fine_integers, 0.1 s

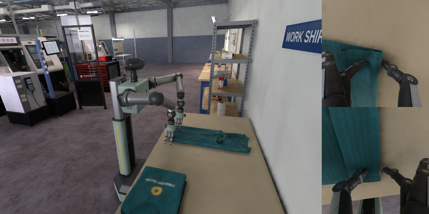R 425 -142 22, 1 -4 -100, -9 -99 4, 36, tips 0 -28 145, 23 101 131, 0 26 147, -23 102 129. L 454 112 22, -1 -11 -99, 7 99 -11, 36, tips 0 28 145, 23 -99 133, 0 -26 147, -23 -103 129. Base. Camera 722 -1385 822, -27 89 -36, 96 28 -3
42532,-14185,2172,31011,-1455,120,3619,0,-2792,14453,2303,10096,13071,0,2597,14665,-2303,10224,12943,45368,11224,2156,-1047,-31301,1696,3560,0,2751,14477,2303,-9875,13257,0,-2580,14676,-2303,-10269,12909,0,0,0

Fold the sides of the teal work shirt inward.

42534,-14235,2007,31004,-1460,126,3643,0,-2756,14449,2303,10325,12847,0,2550,14656,-2303,10250,12919,45369,11175,1886,-1044,-31295,1697,3546,0,2764,14471,2303,-10273,12868,0,-2596,14673,-2303,-10285,12943,4,-9,-3
